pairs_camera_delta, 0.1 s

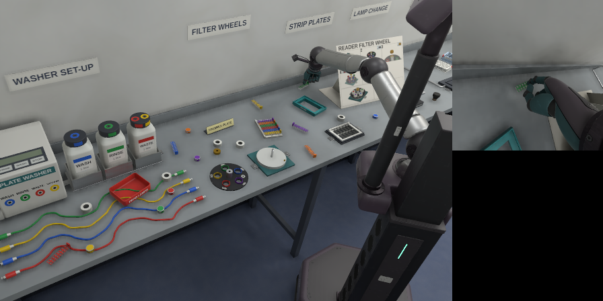R 408 -320 1927, -10 84 53, 21 -50 84, 0, tips 33 78 94, 29 110 121, 5 40 64, -10 37 59, -22 37 54. Base. Camera 1007, 6 -76 -64

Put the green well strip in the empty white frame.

position x=+0 y=+5 z=+5 rotation rx=+0.1 ry=+0.0 rz=+0.0 thumb thumb_x=+0 thumb_y=+0 thumb_z=+1 index index_x=+0 index_y=+0 index_z=+0 middle middle_x=+0 middle_y=+0 middle_z=+0 ring ring_x=+0 ring_y=+0 ring_z=+0 little little_x=+0 little_y=+0 little_z=+0
